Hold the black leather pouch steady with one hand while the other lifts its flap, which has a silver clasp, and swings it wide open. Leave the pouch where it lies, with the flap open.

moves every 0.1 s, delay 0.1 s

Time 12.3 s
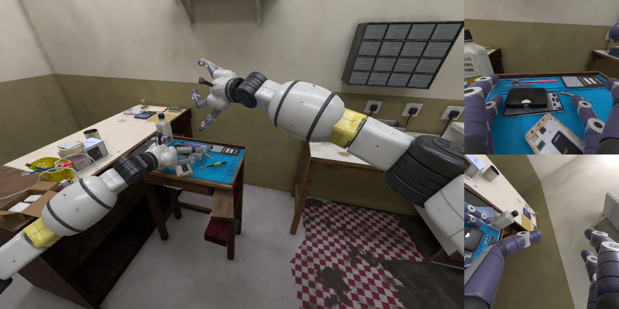C532 R465552468438520576524413542101t529490729i529617735m471617735r471336706e603557326 L438623463538524589592498461201t529653713i529383735m471388734r471590741e332635301

Lt500502498m500503500r500487501
Lt500502498m500503500r500487501
Lt500501499m500504500r500487501
Lt500499501m500504500r500487500
Lt500498502m500504500r500487500
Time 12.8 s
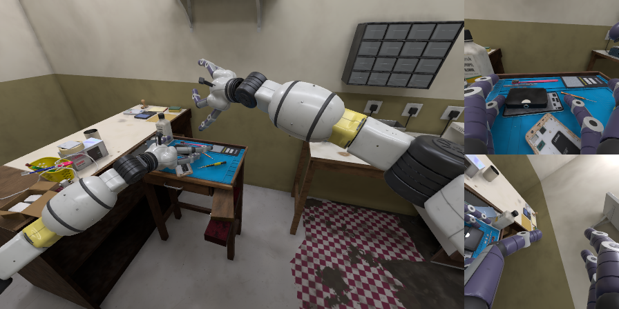C532 R465552468438520576524413542101t529490729i529616735m471617735r471336706e603557327 L438623463538524589592498461201t529656711i529383735m471394734r471570743e332635301

Lm500505500r500487500
L500499499m500505500r500487499
Lm500504500r500487499
L500499500t500500501r500487499
Lt500500501r500487498
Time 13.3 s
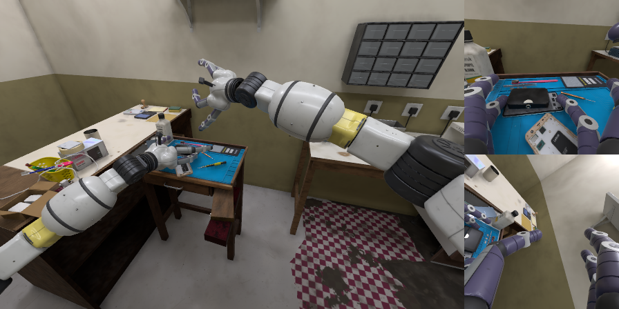C532 R465552468438520576524413542101t529490729i529617735m471617735r471336706e603557327 L438622462538524589592498462201t529654713i529383735m471401734r471550742e332635301

Lr500487498
R499500500 Lt500502498r500487497
R495504500 Lt500503498r500488497
R490509501 Lr500488497
R480518502 Lr500488497
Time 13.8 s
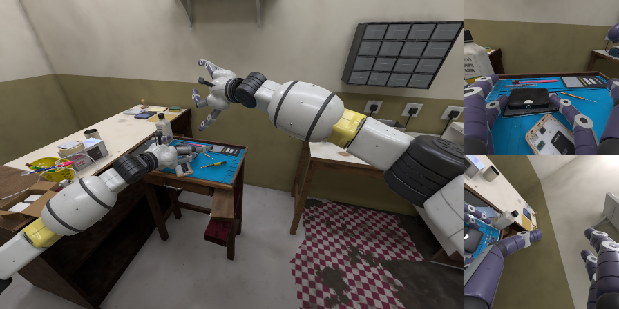C532 R464553468438520576524413543101t529490729i529617735m471617735r471336706e601558327 L438622462538524589592498462201t529656712i529383735m471400734r471531739e332635301

R472525504 Lt500502499m500503501r500488496
R467530504 Lm500506502r500488496
R468530504e468520502 Lt500502498m500510502r500488496
R469531503e468519501 Lt500503498m500513503
R470531504e469519499 L500500500500500500500r500489497
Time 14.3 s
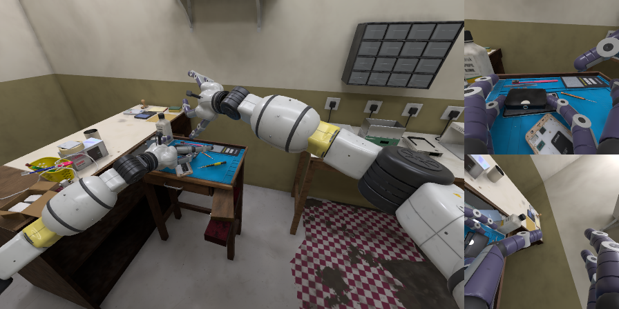C532 R449567470438520576524413543101t529490729i529617735m471617735r471336706e586566328 L438623462538524589592498462201t529659710i529383735m471397734r471524737e332635301

R472534503e470522498
R474534504e470523497
R479532503e474521497
R485529502e481518497
R491524501
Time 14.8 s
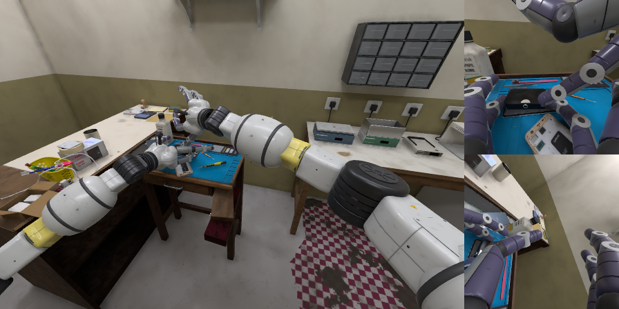C532 R436584472438520576524413543101t529490729i529617735m471617735r471336706e572575326 L438622462537524590592498462201t529662708i529383735m471399735r471523737e332635301

R494520501
R496514501
R499508501
hold
hold
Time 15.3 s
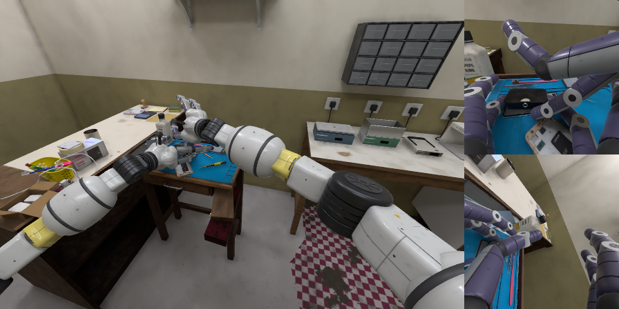C532 R433592472438520576524413542101t529490729i529617735m471617735r471336706e569580326 L438622462538524590592498462201t529662708i529383735m471401735r471522736e332635301

hold
R502501504
R503501508
R503500507
R502498503
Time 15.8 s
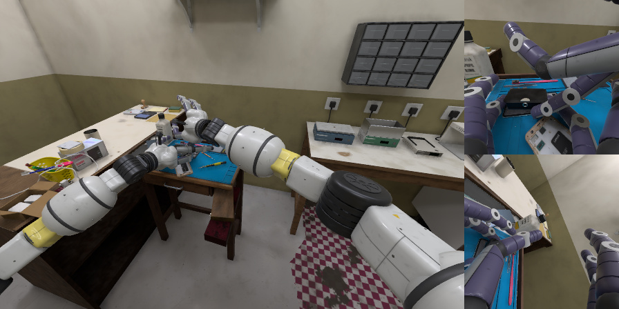C532 R434592474438520576524413543101t529490729i529617735m471617735r471336705e568578326 L438622462538524590592498462201t529662708i529383735m471401735r471521736e332635301

R501496502r500503504
R501495503
R501492502r500505505
R501490502r500503503
R501488503r500498497
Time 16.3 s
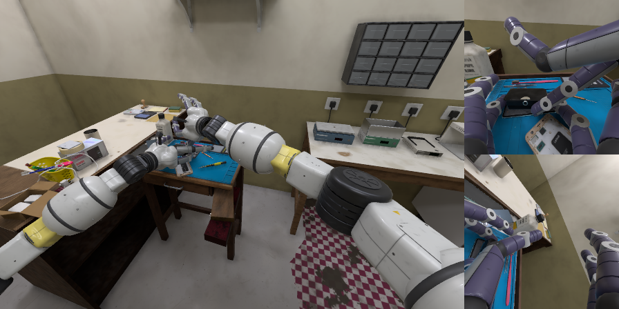C532 R434589475438520576524413543101t529490729i529617735m471617735r471335706e568575326 L438622463538524590592498462201t529662708i529383735m471402735r471521736e332635302

R501487503r500496496
R501487503r500496496
R501489502501500500500r500501500
R499492499r500501500
R498495495r500503503e503496502
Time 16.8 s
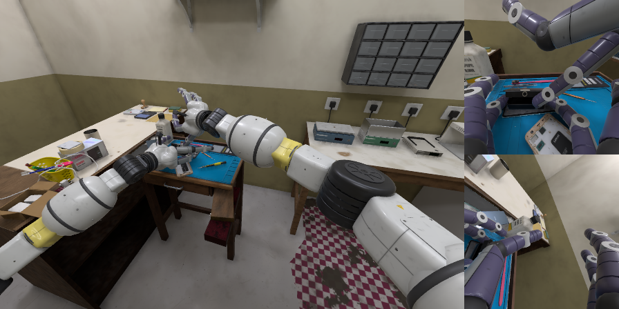C532 R435583476438520576525413543101t529490729i529617735m471617735r471332703e568571326 L438622462538524590592498462201t529662708i529383735m471402735r471520736e332635301

R496500492r500502502e505502501
R496505491
R497510493r500502502
R499511496
R500513499
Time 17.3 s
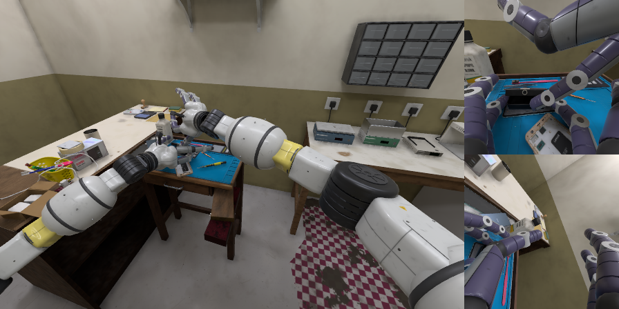C532 R433585472438520576524413542101t529490729i529617735m471617735r471335706e570575326 L438622462538524589592498462201t529662708i529383735m471402735r471520736e332635301

R501513502
R501508502
hold
hold
hold
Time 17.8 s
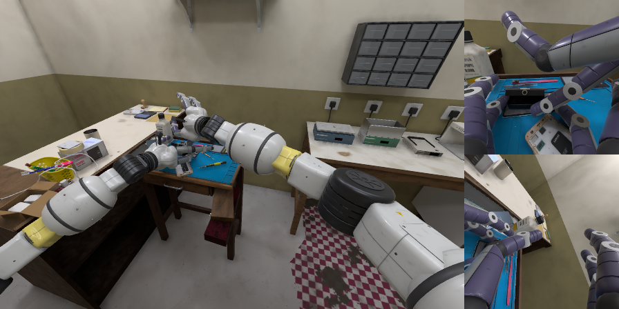C532 R434589473438520576524413542101t529490729i529617735m471617735r471336706e569577326 L438622462538524590592498462201t529662709i529383735m471402735r471520736e332635301

R503499505499502500500
R506498510499503501500
R509494511498504503500
R513491509498506505500
R515491509498507506500
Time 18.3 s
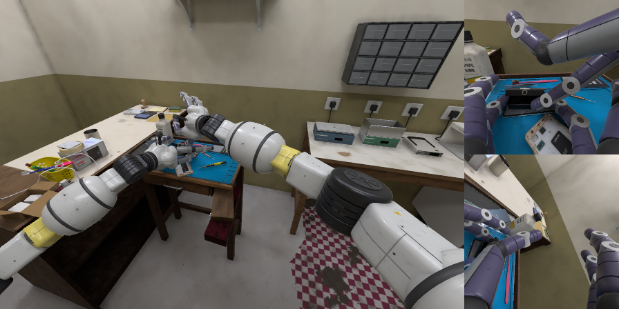C532 R437587476441520578529415543101t529490729i529617735m471617735r471336706e568578326 L438622462538524590592498462201t529662709i529383735m471402735r471520736e332635301

R517493512498507507500
R519496516498507508500
R521498517498508508500
R522500517499509509500
R523502518499510509500e492518495
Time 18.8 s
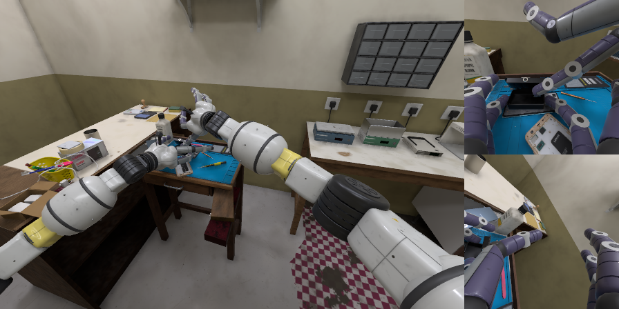C532 R447584484449517584545422543101t529490729i529617735m471617735r471336706e567584325 L438622462538524590592498462201t529662709i529383735m471402735r471520736e332635301

R525506518499510510500e493516496
R524506517500509510500e496511498
R523508515500509509500e495511498
R522509513500509509500e496510499
R519509510500508508500e497510498
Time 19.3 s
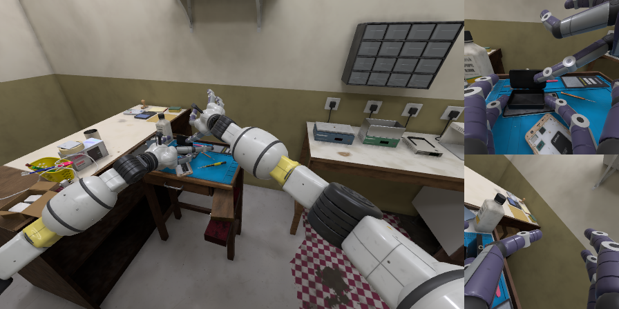C532 R460587493460513591564433538101t529490729i529617735m471617735r471336706e565588324 L438622462538524590592498462201t529662709i529383735m471403735r471520736e332635301

R517510508500507507500e497509498
R513511506500506506500e497508498
R509509504500505505500e497507497
R505506502e498503499
R502501501e500498500
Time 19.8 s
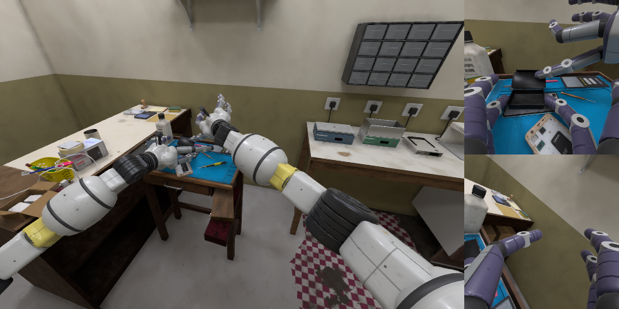C532 R467592497468510594575442531101t529490729i529617735m471617735r471336706e565591323 L438622462538524590592498462201t529662709i529383735m471403735r471520736e332635301

R499495497e503496502
R497492494e506497502
R497489492e507498503
R497487492e507497502
R498490495500500500500
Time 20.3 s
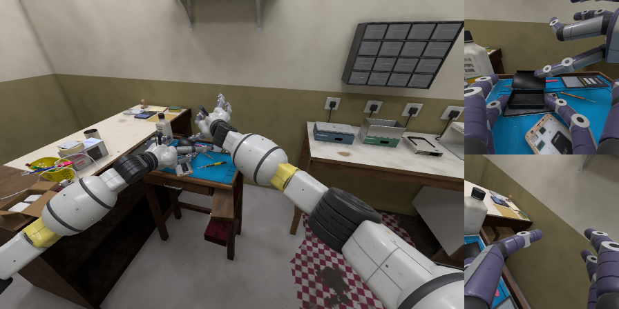C532 R467588494469509595575441531101t529490729i529617735m471617735r471336706e568590324 L438622462538524589592498462201t529662709i529383735m471403735r471520736e332635301

hold
hold
hold
R500497497t500471506i500469503m500469503r500542524 Lt500503497m500499499r500495498
R501494495t500427505i500467500m500467500r500577529 Lt500501499m500499500r500498500
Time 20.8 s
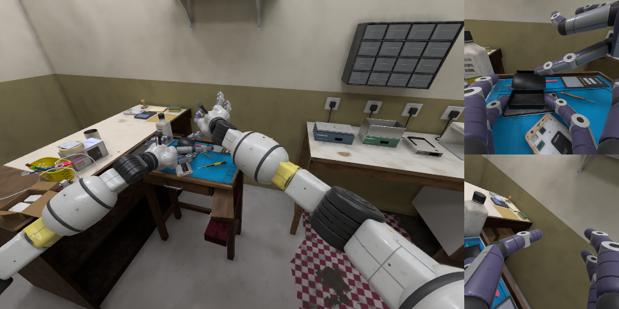C532 R466587493469509595575441531101t529489729i529616735m471616735r471337707e569590324 L438623462538524590592498462201t529662708i529383735m471402735r471520736e332635301

R505489492t500428505i500486498m500486498r500556522 Lt500499501r500501500
R508486489t500440500i500516497m500516497r500517506 Lt500498502m500499501r500504500
R514484486t500463499i500522500m500522500r500485500 Lm500497501r500506500
R517483484i500518500m500518500r500484500e534499502 Lt500480514m500483500r500528498
R520484484t500490500i500512500m500512500 Lt500469520m500485499r500537499
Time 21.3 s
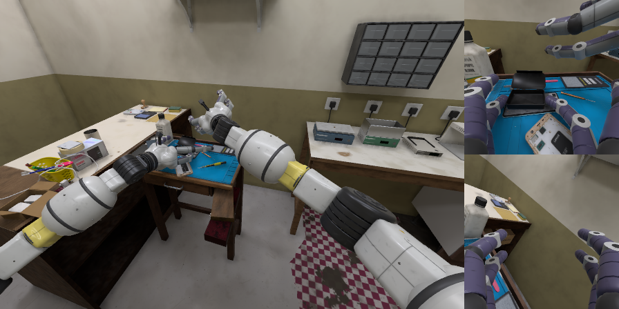C532 R471580487469509595575441530190t529392736i529608735m471608735r471388734e581591325 L438623462538524589592498462201t529661709i529383735m471397736r471525736e332635301

R522485485t500494499 Lt500467519r500541499
R523487485t500493499 L500497499t500478511r500540499
R524488485t500497499e534500498 L499493496499499501500t500487506r500539499
R524489485e533499498 L497487492497499502500t500493503r500535499
R524489485e532499497 L494482488495499503500t500496502r500535500
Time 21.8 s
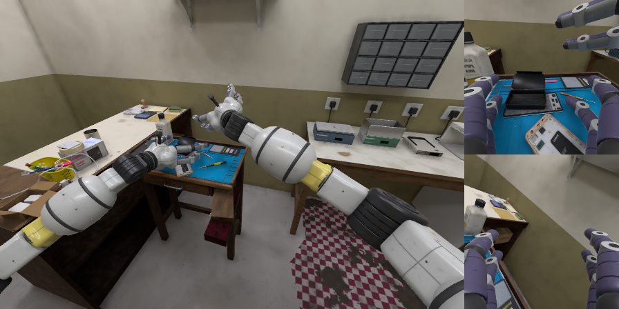C532 R482573478469509595575441530202t529382735i529617735m471617735r471383735e598592324 L438621461537525589593498462201t529620733i529383735m471384734r471588735e331633302

R525490485e531500496 L491477482493500503500r500523500
R526489485e531500495 L489472477491500504500t500498501
R526491485e530499495 L488472473490499504500
R526493486 L487474473490499504500
R526493486 L486474472491500505500
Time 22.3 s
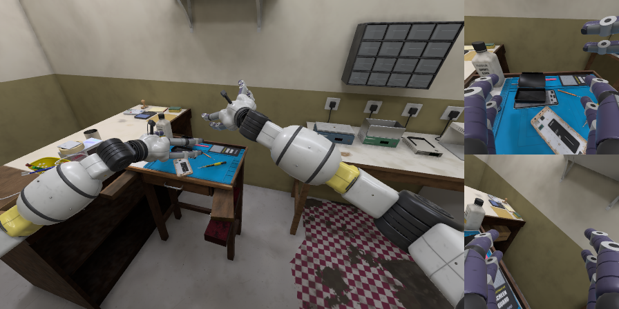C532 R496568470469509595575441530202t529383735i529617735m471617735r471383735e614592322 L432608449534538586593498464201t529617735i529383735m471383734r471617735e322619303

R525492486 L486475472491500505500
R522494488e525498493 L488480475491500504500
R518495490e520497495 L490485481492500503500
R512497494e512498497 L494490488495500502500
R507499497e507499498 L496494493496500502500
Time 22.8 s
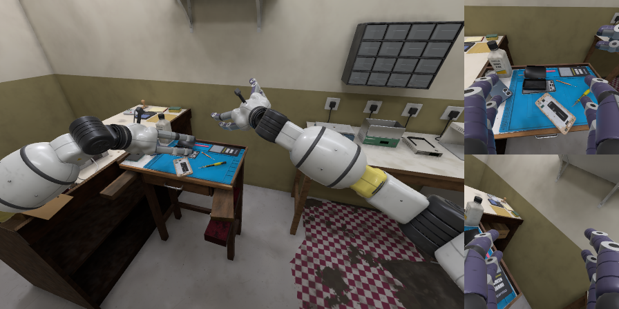C532 R507565463469509594575441531202t529383735i529617735m471617735r471383735e626593319 L426598436531551581594500465201t529617735i529383735m471383734r471617735e316608304

R503498499 L498496497
hold
hold
hold
hold
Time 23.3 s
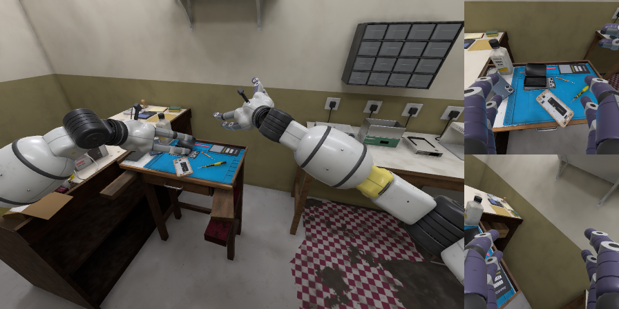C532 R508564463469509595575441531202t529383735i529617735m471617735r471383735e626592318 L425597435530553579594500465201t529617735i529383735m471383734r471617735e316606305

hold
hold
hold
hold
hold
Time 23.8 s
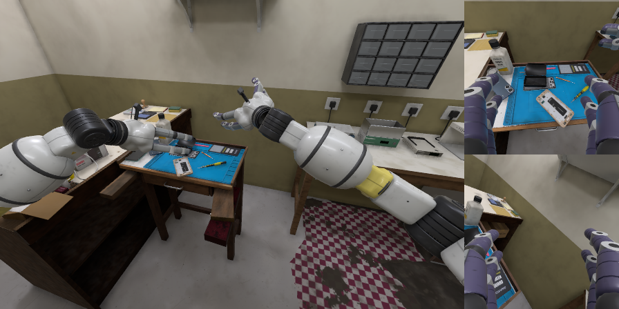C532 R508564463469509595575441531202t529383735i529617735m471617735r471383735e626592318 L425597435530553579594500465201t529617735i529383735m471383734r471617735e317606305

hold
hold
hold
hold
hold
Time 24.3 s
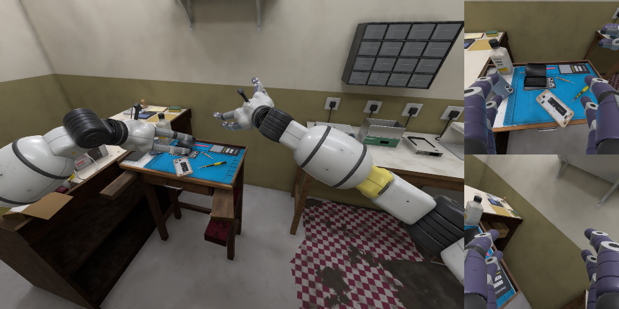C532 R508564463469509595575441531202t529383735i529617735m471617735r471383735e626592318 L425597435530553579594500465201t529617735i529383735m471383734r471617735e317606305

done
